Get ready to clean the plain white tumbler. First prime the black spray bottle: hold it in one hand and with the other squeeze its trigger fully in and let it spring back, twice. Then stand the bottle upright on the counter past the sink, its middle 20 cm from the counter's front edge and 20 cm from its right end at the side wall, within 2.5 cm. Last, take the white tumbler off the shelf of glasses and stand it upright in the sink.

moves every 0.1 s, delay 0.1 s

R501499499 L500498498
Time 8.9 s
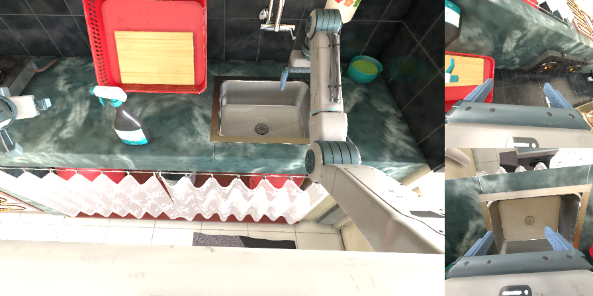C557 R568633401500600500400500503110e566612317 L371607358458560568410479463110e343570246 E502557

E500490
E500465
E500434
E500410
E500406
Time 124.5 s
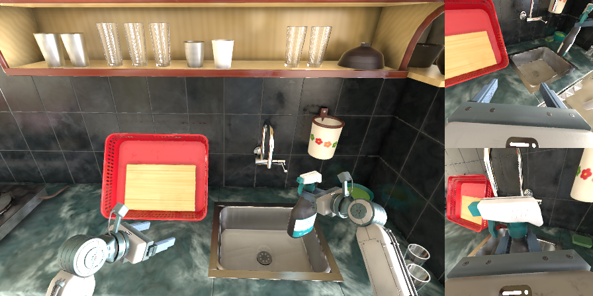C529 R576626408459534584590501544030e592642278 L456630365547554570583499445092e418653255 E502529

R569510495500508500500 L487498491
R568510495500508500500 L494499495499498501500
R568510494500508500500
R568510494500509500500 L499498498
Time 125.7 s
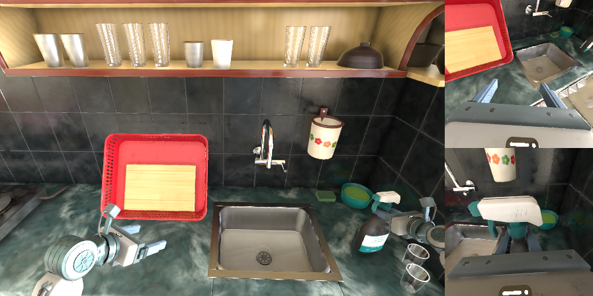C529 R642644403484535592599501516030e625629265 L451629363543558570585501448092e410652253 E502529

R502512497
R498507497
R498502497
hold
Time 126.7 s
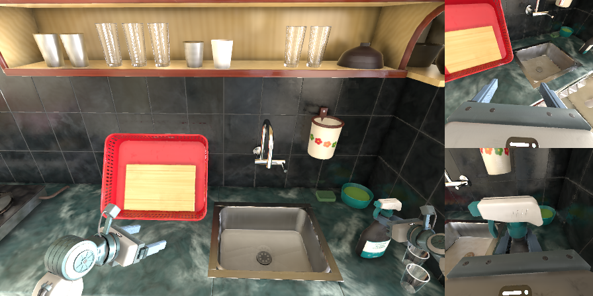C530 R644650403486535593599501515030e624629265 L452629363543558570585500448092e411652253 E502529

L497499498
L496499498
hold
L497499498
hold
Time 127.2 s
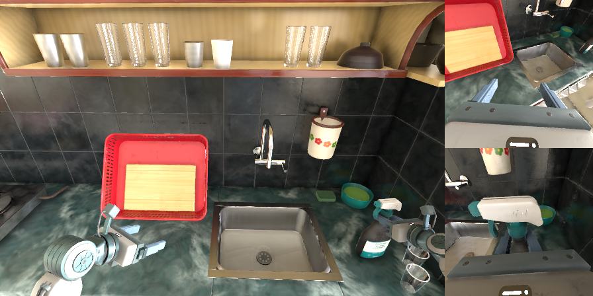C529 R644650403486535593599501515030e624629265 L451629363543558570585501448092e410651253 E502529

hold
R499497498
R499498498501500499512
R498498498
R498497498
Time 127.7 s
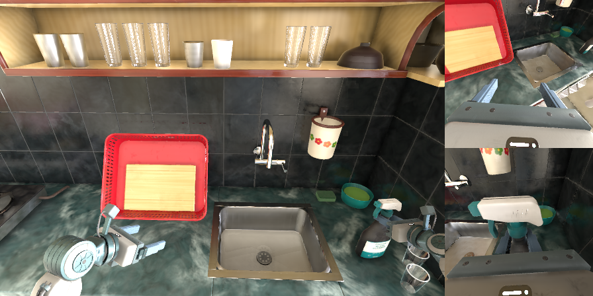C529 R645651403486535593599501515030e624629265 L451629363543558570585501448092e410651253 E502529

hold
hold
hold
hold
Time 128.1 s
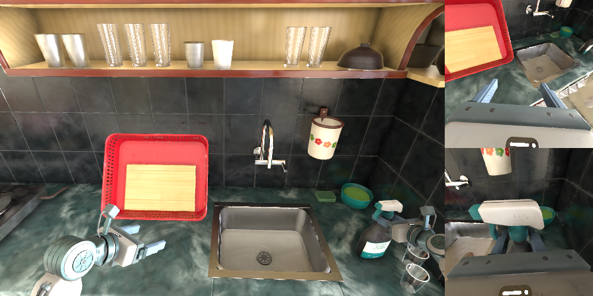C529 R645650403486534593599500515042e624630266 L451629363543557570585500448092e410651254 E502529

R499500497
R499500494
R500501487
R501502481
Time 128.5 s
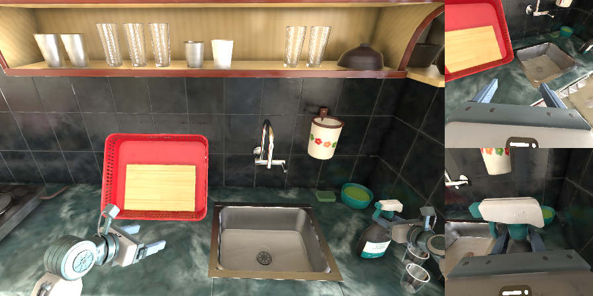C529 R645651403486534593599500515042e624630265 L451629363543558570585500448092e410651253 E502529

R503501472
R504498465
R502491461501499500500
R496481460
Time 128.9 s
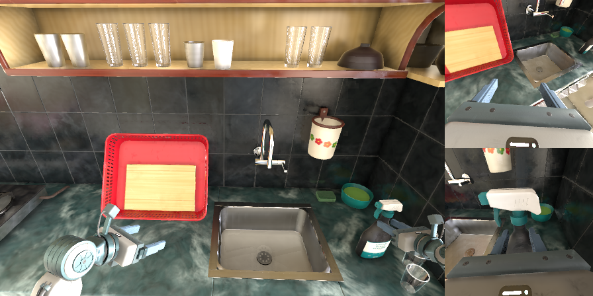C529 R646652396486534593599500515042e629630256 L451629363543557570585500448092e410651253 E502529

R486467465502497500500
R476455471503495499540
R467447480504493499540
R461443487504493499540
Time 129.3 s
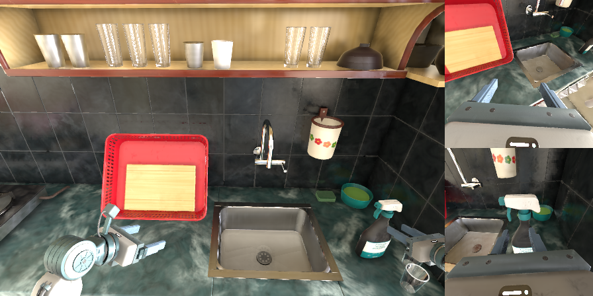C529 R643642383484533593598500517042e638624242 L451629363543557570585501448092e410651254 E502529

R458442496505493500540
R456443502505493500540
R455445508506492501524
R454446512506493500500
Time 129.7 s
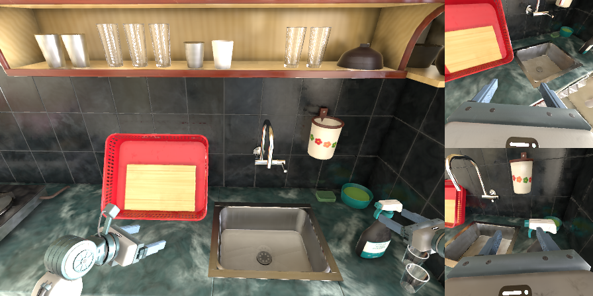C529 R629623380476528593597498525082e643617239 L451629363543557570585500448092e410651254 E502529

R453447517506493501500
R453448520505494500500
R453450522505495501500
R453451523505495500500
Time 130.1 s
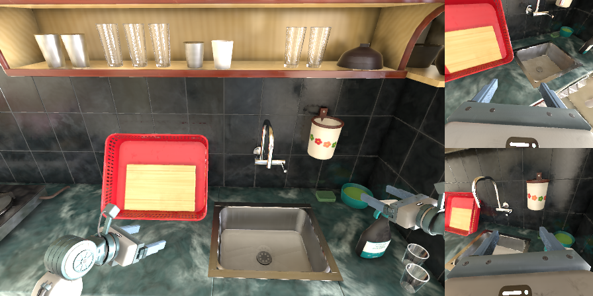C529 R614605386469522592594496533088e638622249 L451629363543557570585501448092e410651254 E502529

R453451524504496501500
R454451524504496501500
R453452524504496501500
R453452523504496501500
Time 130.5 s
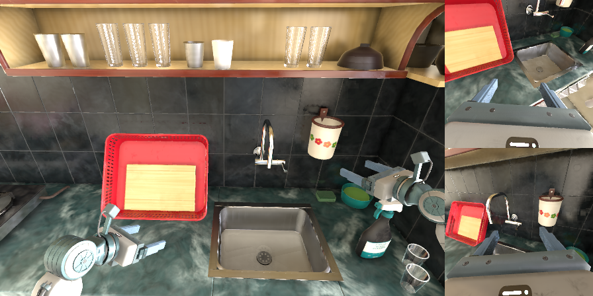C529 R598589394464517592593496537088e625628267 L451629363543557570585501448092e410651254 E502529

R453453522503496501500
R453452522503497501500
R453453521503497501500
R452452521
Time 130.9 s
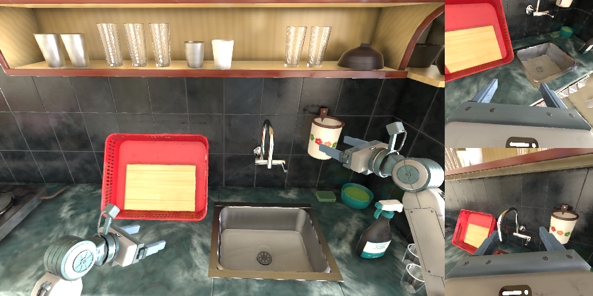C529 R582573403459513590591495542088e609628287 L451629363543557570585500448092e410651253 E502529

R452452520502498501500
R452452520502498501500
R453452519502497501500
R454452519502498501500
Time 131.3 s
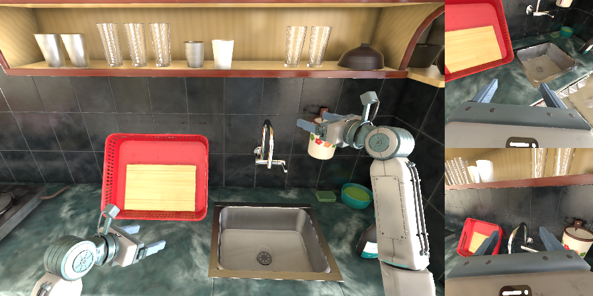C529 R565557410457510590590495544088e590622304 L451629363543557570585500448092e411651253 E502529

R454452519502498501500
R453453519
R453453519501498501500
R453452518
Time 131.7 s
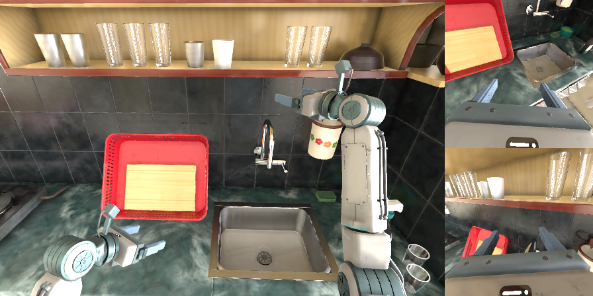C529 R549541418454508589589495546088e573611317 L451629363543557570585500448092e411651253 E502529

R454453518500499502500
R454454518500499502500
R456460521499500503500
R458467523
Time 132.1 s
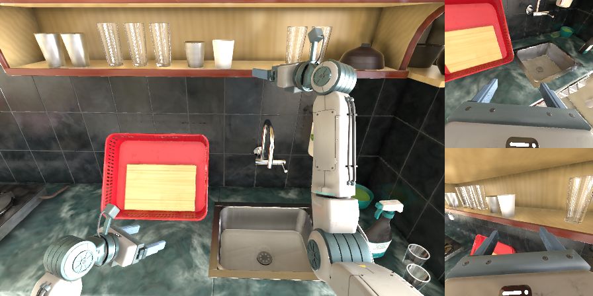C529 R533525425453507588588496547088e558596325 L451629363543557570585500448092e411651253 E502529

R462479527499501502500
R466489530499501502500
R470497532
R473502531500501501500
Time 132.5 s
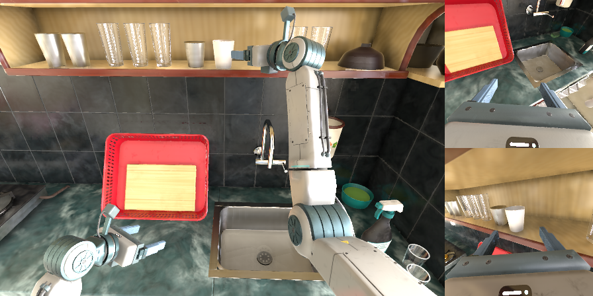C529 R519517435453507588588499547088e548583329 L451629363543557570585500448092e411651253 E502529

R477504527
R482504522
R488502515500501500500
R493501509
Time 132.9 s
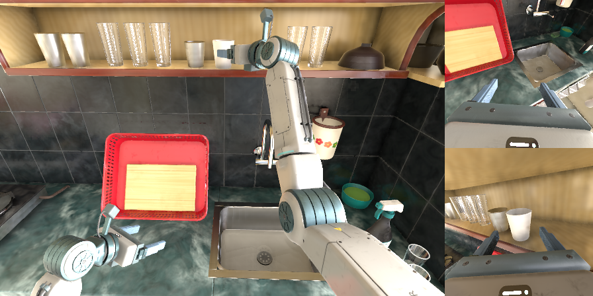C529 R509518445454507588589500546088e544575330 L451629362543557570585500448092e411651253 E502529

R497499504
hold
hold
hold
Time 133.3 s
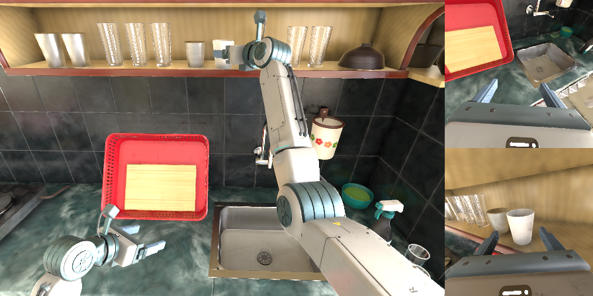C529 R507518448454507589589500546088e543572330 L451629362543557570585500448092e411651253 E502529

hold
hold
R503499498
R504499498
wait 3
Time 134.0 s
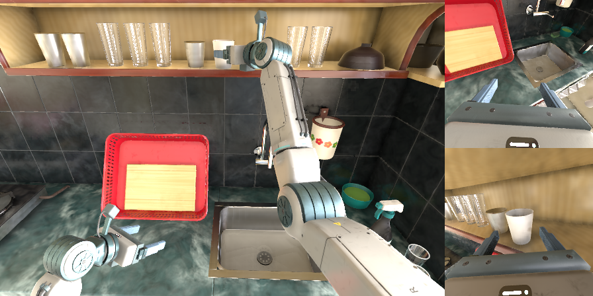C529 R508518448454507589589500546088e543572330 L451629363543557570585500448092e411651253 E502529

hold
R500499503
R500499509
R497499515
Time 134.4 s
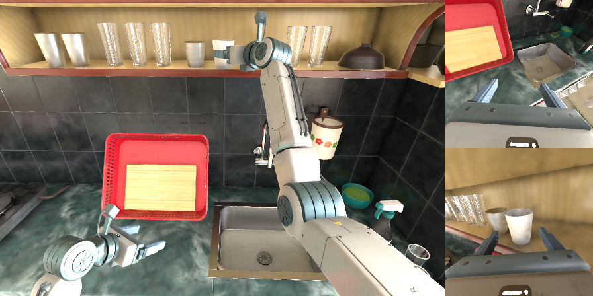C529 R507518449454507589589500546088e543572330 L451629363543557570585500448092e411651253 E502529

R494499519
R492498519
R491498518
R492498515
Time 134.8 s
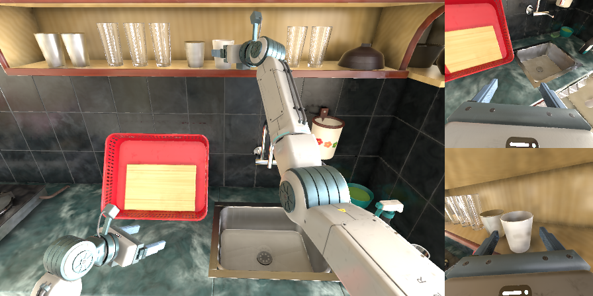C529 R505519456454507589589500546088e543565331 L451629362543557570585500448092e411651253 E502529

R494498512
R496498507
R499499503
R500499500
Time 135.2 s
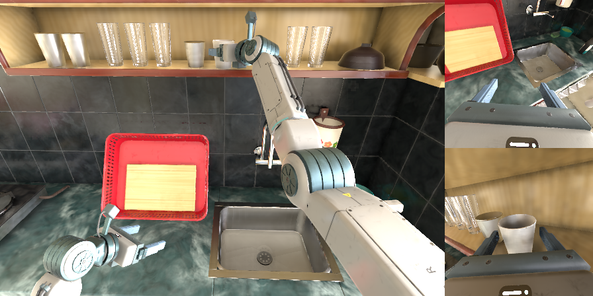C529 R502518461454507589589500546088e543555332 L451629362543557570585500448092e411651253 E502529

hold
hold
hold
R502499498500501500497
hold
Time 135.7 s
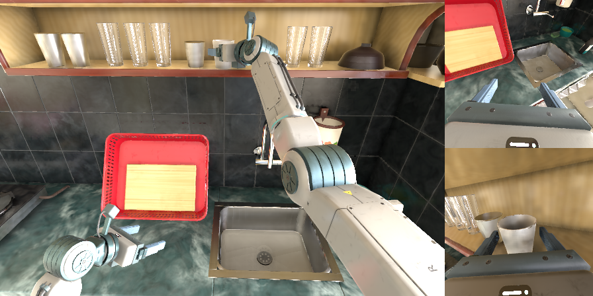C529 R502518461454507589589500546088e543554332 L451629362543557570585500448092e411651253 E502529

hold
hold
hold
R501498497500500500497
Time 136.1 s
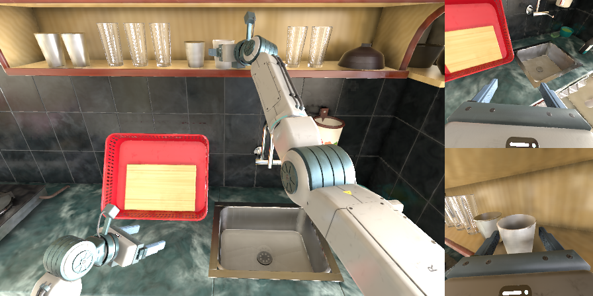C529 R502519461455507589589500545085e543554332 L451629362543557570585500448092e411651253 E502529

hold
R501498497501500500497
hold
R502499497500500500497
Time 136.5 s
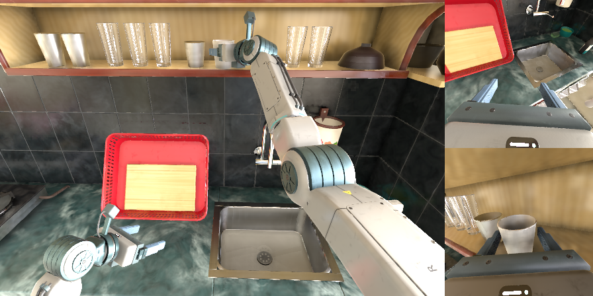C529 R502518461455507589589500545079e543554332 L451629362543557570585500448092e411651253 E502529

hold
R502498497500500501497
hold
R502499497500500500497
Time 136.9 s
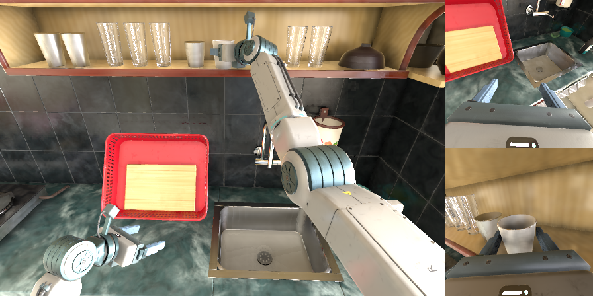C529 R502518461455507589589500545073e543554332 L451629362543557570585500448092e411651253 E502529

hold
R502499498500500500497
hold
R501498497500500500497
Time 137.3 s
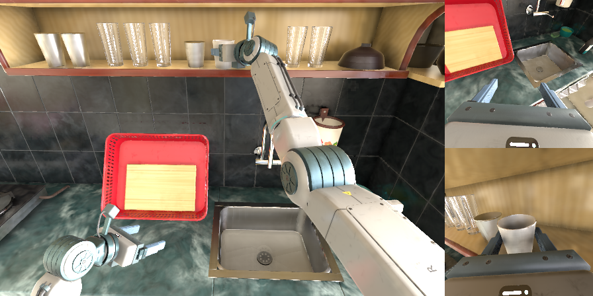C529 R502519461455507589589500545067e543554332 L451629362543557570585500448092e411651253 E502529

R501498497
R501498497500500500497
hold
R502499497500500500497
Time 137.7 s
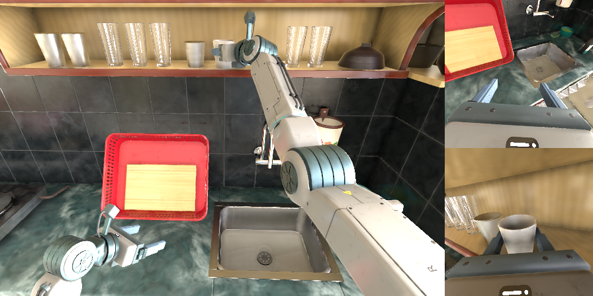C529 R502518461455507589589500545062e543554332 L451629362543557570585500448092e411651253 E502529

hold
R502499497500500500497
R501497497
R501495498
R501493498
R502492497
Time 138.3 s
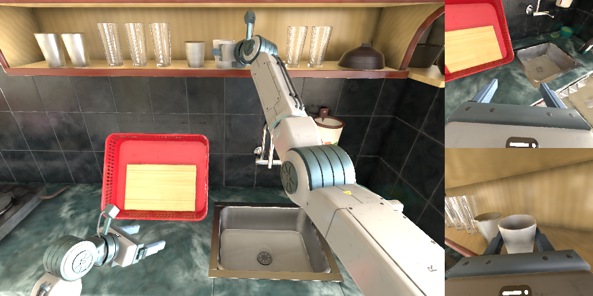C529 R502518461455507589589500545062e543553332 L451629362543557570585500448092e411651253 E502529

R502493496
hold
hold
hold
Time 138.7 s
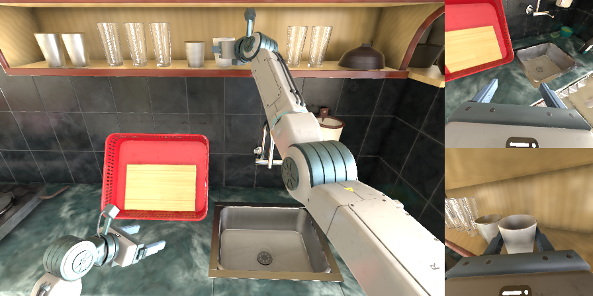C529 R502517461455507589589500545062e543552332 L451629362543557570585500448092e411651253 E502529

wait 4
R501498496
hold
hold
R502498497
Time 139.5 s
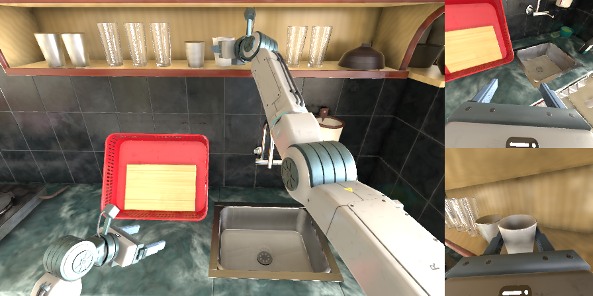C529 R502516461455507589589500545062e543552332 L451629362543557570585500448092e411651253 E502529

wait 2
R503498494
R505497489
R510497480
R516497471
R524498462
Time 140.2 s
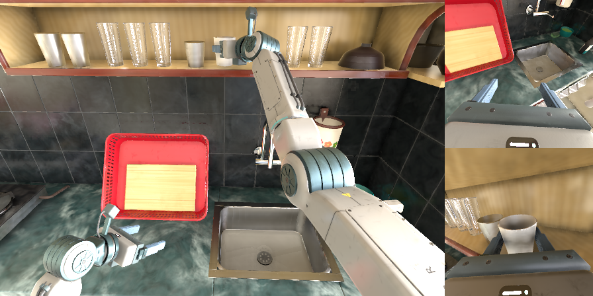C529 R503516458455507589589500545062e543557332 L451629362543557570585500448092e411651253 E502529

R529498456501499500500
R533498452
R535498451501498500500
R536502453
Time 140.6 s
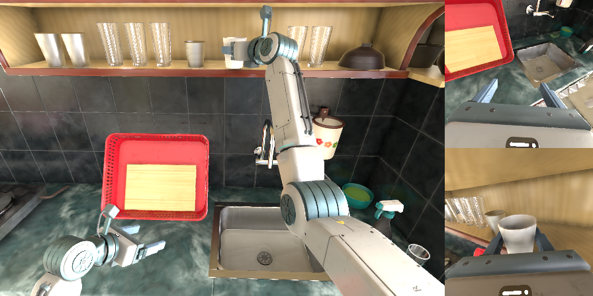C529 R512516445455507589589499545062e545574330 L451629362543557570585500447092e411651253 E502529

R535507456500498501500
R535518463500498500500
R535529470500497500500
R535542478501497499500
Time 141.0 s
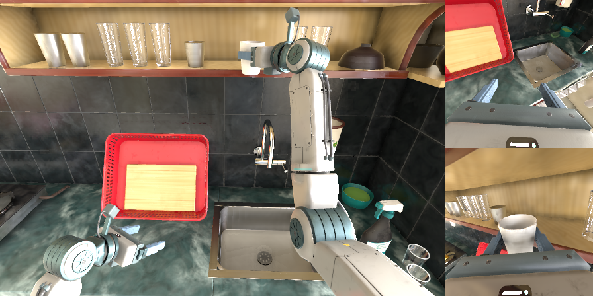C529 R524518430453506588588500547062e551587328 L451629363543557570585500447092e411651253 E502529

R535550484
R536556487500498500500
R536557487
R535557486
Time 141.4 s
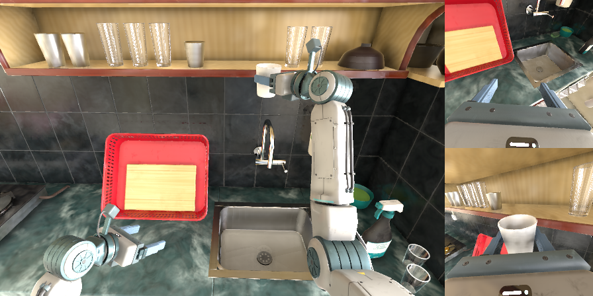C529 R535535424451506587587499549062e561603322 L451629363543557570585500447092e411651253 E502529

R534556486500500501500
R534556486
R534557486
R534557485500501500500
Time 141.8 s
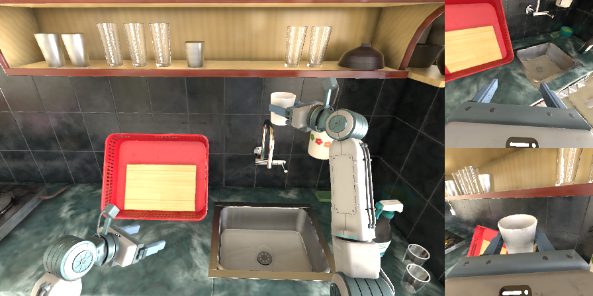C529 R547555420450506587587500550062e573619311 L451629363543557570585500447092e411651253 E502529

R533558485
R533557484500501500500
R532557484500501500500
R532557483
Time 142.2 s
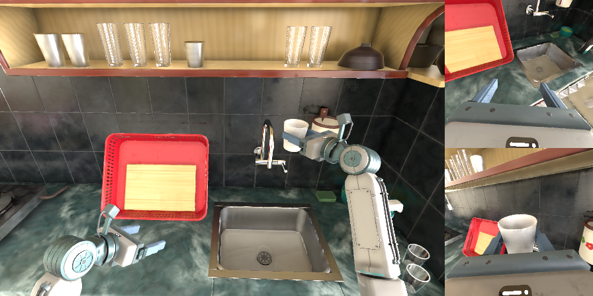C529 R559575415451506587587500549062e584630298 L451629363543557570585500447092e410651253 E502529

R532557483500501500500
R532557483500502500500
R532557482
R532557481500503500500
